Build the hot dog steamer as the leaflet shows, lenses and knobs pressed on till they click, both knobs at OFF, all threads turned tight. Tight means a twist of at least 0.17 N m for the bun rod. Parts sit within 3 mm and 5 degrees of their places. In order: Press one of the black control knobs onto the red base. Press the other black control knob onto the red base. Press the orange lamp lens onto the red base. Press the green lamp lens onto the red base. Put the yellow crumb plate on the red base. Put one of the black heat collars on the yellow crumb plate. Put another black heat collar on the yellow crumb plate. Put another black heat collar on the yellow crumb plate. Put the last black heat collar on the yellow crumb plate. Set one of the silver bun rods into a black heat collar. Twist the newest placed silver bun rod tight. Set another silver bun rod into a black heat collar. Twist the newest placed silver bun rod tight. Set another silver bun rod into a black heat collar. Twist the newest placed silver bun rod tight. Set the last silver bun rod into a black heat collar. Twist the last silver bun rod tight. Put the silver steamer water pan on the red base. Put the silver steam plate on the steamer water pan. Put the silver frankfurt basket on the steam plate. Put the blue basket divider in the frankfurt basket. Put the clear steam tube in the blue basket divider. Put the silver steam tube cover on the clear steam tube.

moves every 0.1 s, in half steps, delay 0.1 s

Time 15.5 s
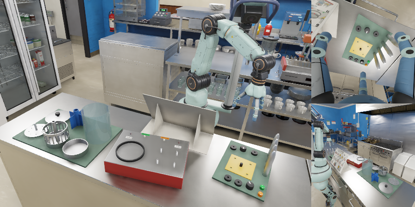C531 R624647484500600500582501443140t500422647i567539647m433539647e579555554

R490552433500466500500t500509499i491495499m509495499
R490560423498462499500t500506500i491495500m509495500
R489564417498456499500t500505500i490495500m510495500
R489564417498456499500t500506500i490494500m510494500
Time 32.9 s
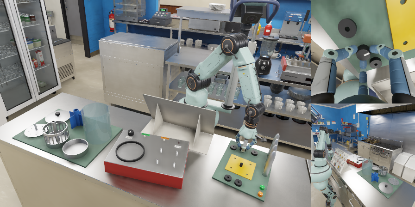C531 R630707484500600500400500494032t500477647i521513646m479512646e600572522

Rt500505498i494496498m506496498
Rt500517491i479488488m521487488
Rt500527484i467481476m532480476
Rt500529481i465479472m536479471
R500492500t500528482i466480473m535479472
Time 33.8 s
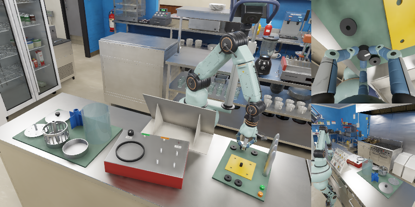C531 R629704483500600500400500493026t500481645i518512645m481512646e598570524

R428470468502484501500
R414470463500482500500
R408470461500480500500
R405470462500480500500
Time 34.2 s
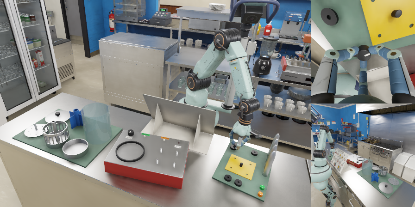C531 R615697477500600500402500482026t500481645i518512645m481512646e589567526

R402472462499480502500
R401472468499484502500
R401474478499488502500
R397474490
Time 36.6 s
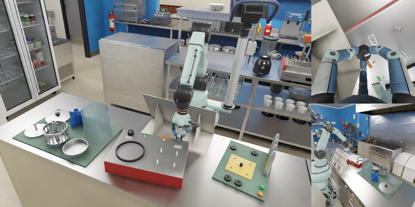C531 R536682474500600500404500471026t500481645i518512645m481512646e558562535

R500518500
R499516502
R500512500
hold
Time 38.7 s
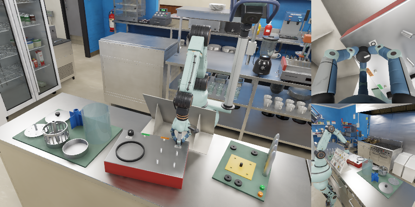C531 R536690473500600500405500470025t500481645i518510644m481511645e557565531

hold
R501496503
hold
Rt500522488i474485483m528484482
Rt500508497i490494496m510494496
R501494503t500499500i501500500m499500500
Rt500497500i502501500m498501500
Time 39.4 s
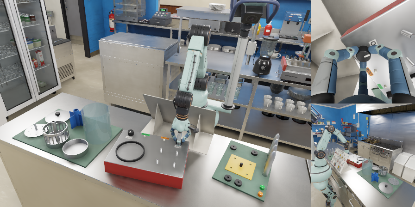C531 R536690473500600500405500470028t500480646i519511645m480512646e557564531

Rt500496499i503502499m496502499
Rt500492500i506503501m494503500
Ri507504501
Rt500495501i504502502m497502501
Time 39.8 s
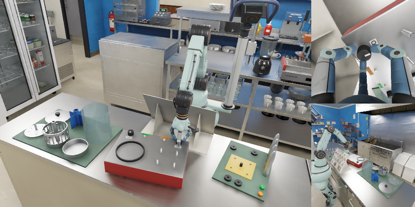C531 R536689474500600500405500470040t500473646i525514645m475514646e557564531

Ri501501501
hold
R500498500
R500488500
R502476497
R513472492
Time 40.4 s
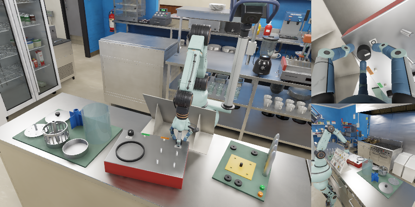C531 R536688474500600500405500470046t500470647i527516647m473516647e557564532

R528476480
R549482463
R569488448
R579498440
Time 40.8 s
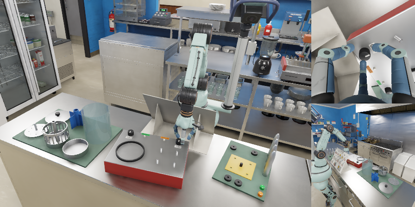C531 R542683469500600500405500470046t500470647i527516647m473516647e560563533

R583508438
R585514437
R585516437
R585518437
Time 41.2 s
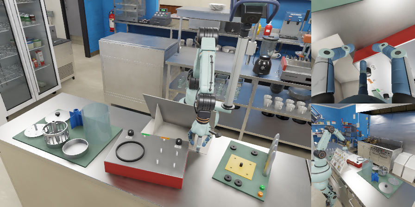C531 R560684456500600501405500470046t500470647i527516647m473516647e566567524

R586518438498498499500
R585518437
R585518437
R585520437
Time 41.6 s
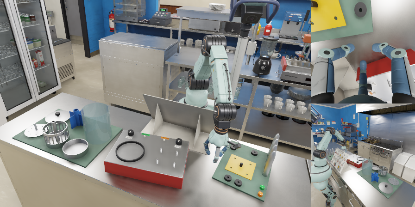C531 R578687443500600500405500469046t500470647i527516647m473516647e573574513

R585520437
R585520437
R585518437498498499500
R582518437
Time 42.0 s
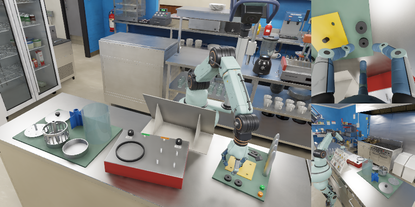C531 R597692429500600500405500469046t500470647i527516647m473516647e582585503

R582518437
R578518442
R573516446
R554512460
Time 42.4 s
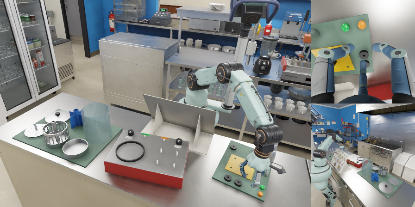C531 R615696416500600500405500468046t500470647i527516647m473516647e592601493

R535508473
R516504487
hold
hold
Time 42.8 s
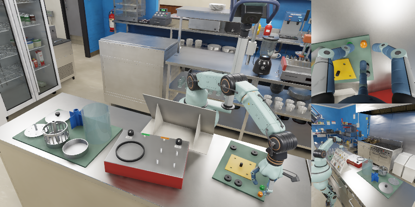C531 R623698409500600500405500468046t500470647i527516647m473516647e597613489

R500498500
R500500500t500505500i496497500m504497500
R498510499
R498522499i496497500m505497500
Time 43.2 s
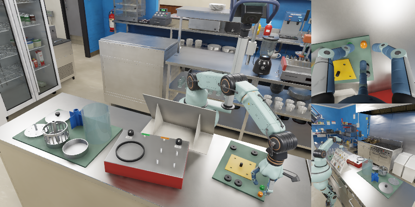C531 R623698409500600500405500468044t500471647i526515647m474515647e597612489

R498534499t500507497i490495496m510495496
R498540499t500501500i499500500m501499500
R500538500i501501501m499501501
R500526500
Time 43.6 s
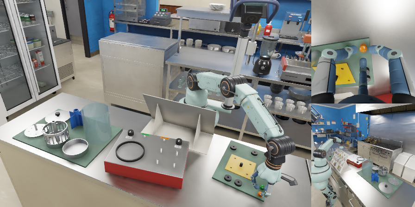C531 R623704409500600500405500468028t500477645i519511645m481511645e597615488

R500514500
hold
hold
hold
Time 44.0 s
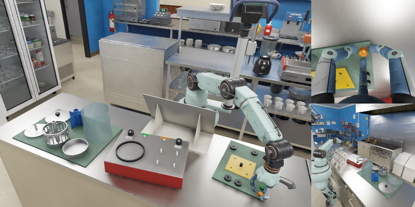C531 R623708409500600500405500468033t500475646i522512647m479513647e597617488

Rt500505500i495497500m505497500
hold
Rt500505500i495497500m505497500
Rt500505500i495497500m505497500
Rt500505500i495497500m505497500
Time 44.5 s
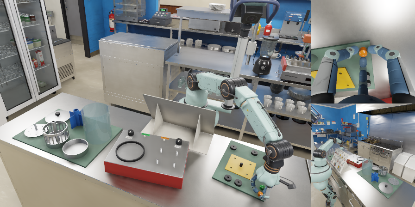C531 R623708409500600500405500468024t500480646i517510647m483510647e597617488

Rt500505500i495497500m505497500
Rt500501500i498499499m502499499
Rt500504498i493496496m507496496
Rt500509495i488493492m512493492
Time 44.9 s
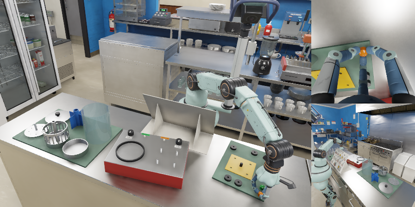C531 R623708409500600500405500468017t500484647i514508648m486508648e597617488

Rt500511494i486492491m514492491
R500492500i486492492m514492492
R499480502m513493493
R488472507
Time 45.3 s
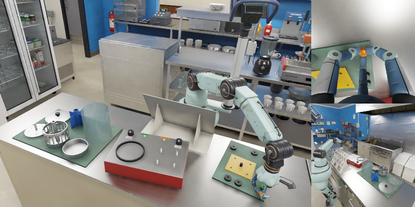C531 R623707409500600500405500468014t500485646i513508646m487507646e597617488

R470474519
R449474533
R427474547
R414472555
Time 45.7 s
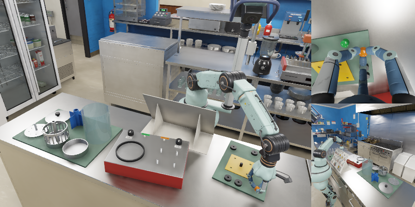C531 R617702413500600499405500468014t500485646i513508646m487507646e594607491

R408474556
R408474556
R407474558
R407474558
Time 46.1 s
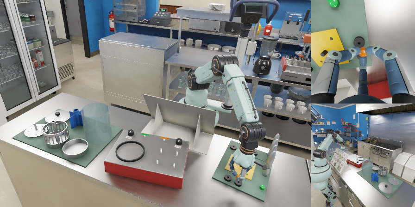C531 R598696425500600499405500468014t500485646i513508646m487507646e583590499

R407474558
R410476557
R410476557
R408474556
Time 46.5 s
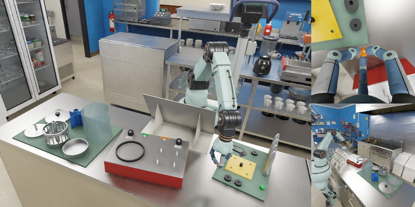C531 R577690437500600499405500468014t500485646i513508646m487507646e573578509

R406474559
R406476559
R407474558
R410476557
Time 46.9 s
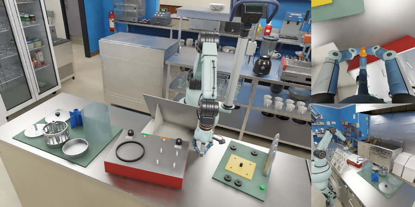C531 R557685450501600499405500468014t500485646i513508646m487507646e564570520

R409478559
R408480560
R409484562
R412488561
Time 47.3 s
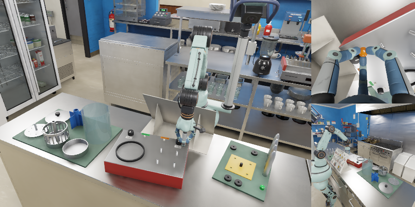C531 R537680463501600499405500468014t500485646i513508646m487507646e558565530

R418494560
R431496552
R451500539
R473500522
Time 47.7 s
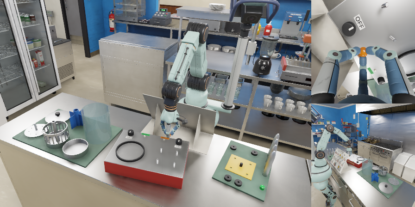C531 R520678475501600499405500468014t500485646i513508646m487507646e553563536

R490500508
hold
hold
R501518498502498497500
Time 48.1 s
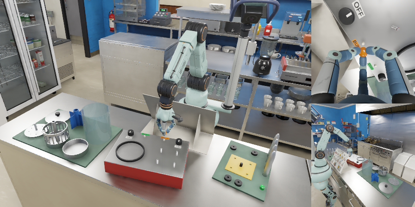C531 R516678478500600500405500468014t500485646i513508646m487507646e552562538

R500536500502498494500
R498542499501500496500
R498536499
R500526500501500498500i487492493
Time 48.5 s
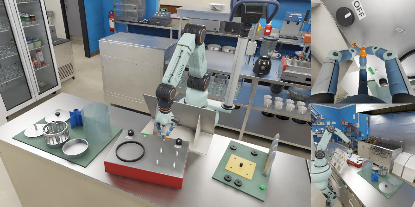C531 R516684478503600501405503468014t500485646i513508646m487507646e550565534

R500518500
R500510500
R500504500
hold
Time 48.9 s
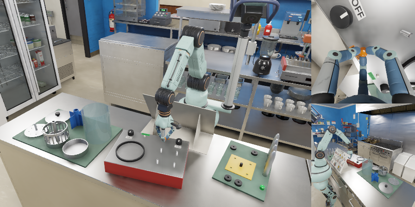C531 R516689478504600501405504468015t500485646i514507646m487507646e548566532

hold
Rt500518490i478487486m521488486
Rt500527482i468481473m532482474
R500506500t500529480i465480470m534480471
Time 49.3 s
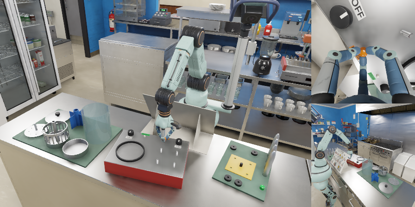C531 R516689478504600501405504468014t500485646i513507646m487507646e548566532

R500512500
R500516500t500528481
R500522500m534481471
R500526500t500527482
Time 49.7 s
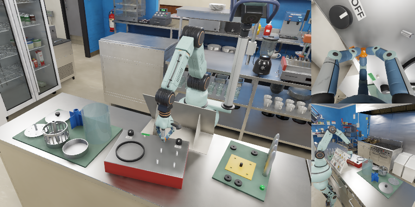C531 R516689478504600501405504468013t500486645i513508646m488507645e548567531

R498530499
R499530497
hold
hold
R501520498
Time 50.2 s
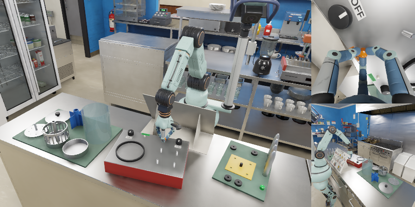C531 R516690478503600500405503468012t500486645i512507645m488506645e547567531

R500510500
R500502500
R501496498
R501496498
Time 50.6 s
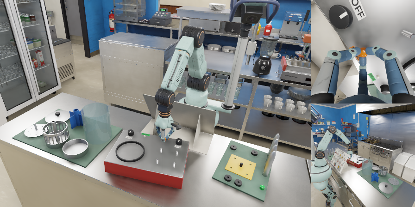C531 R516689478504600501405504468013t500486645i513507645m488507645e548567531

Ri466480470m535480470
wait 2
R500496500t500515493i480489488m520489488
Rt500501500i499500500m501500500
R500496500t500498500i502501500m499501500
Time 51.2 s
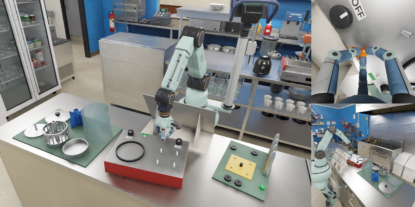C531 R516689478504600501405504468014t500485645i513508646m487507646e548567531

Rt500496499i503502499m497502499
Rt500493499i506504499m494504499
R500500500t500492501i507504500m493505500
Rt500495502i505503501m495503501
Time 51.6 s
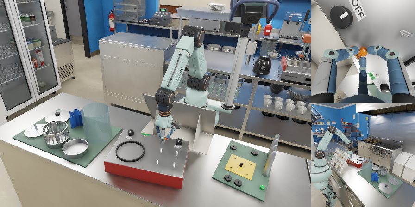C531 R516688478504600501405504468026t500479645i518511645m482510646e548566532

hold
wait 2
R500494500
R500480500
R509470494
